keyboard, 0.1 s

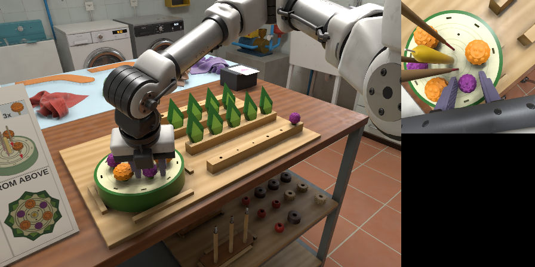R -117 359 477, -5 93 37, 99 1 10, 40. Base. Camera 1273, -2 50 87, 100 3 0

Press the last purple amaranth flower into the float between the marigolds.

> d1 r9 s4
